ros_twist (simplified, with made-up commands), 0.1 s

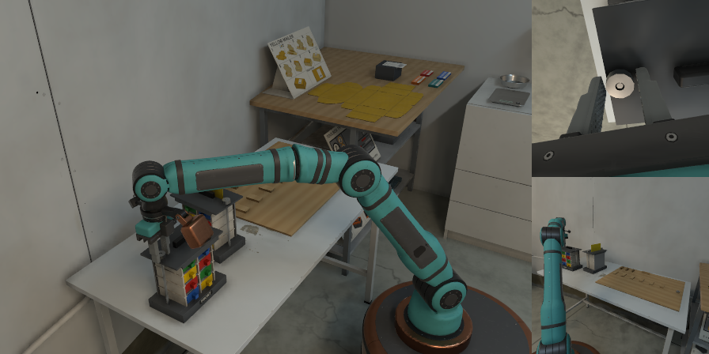R 860 385 211, 0 0 -100, -27 -96 0, 33. Base. Camera 350 1400 1045, 18 -86 -48, -98 -20 -2

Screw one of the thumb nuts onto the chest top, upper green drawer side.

twist: {linear: {x: 0.000, y: 0.003, z: -0.002}, angular: {x: 0.00, y: 0.00, z: 1.09}}
gripper: {position: 0.033}
cmd_vel: {linear: {x: 0.000, y: 0.000}, angular: {z: 0.00}}
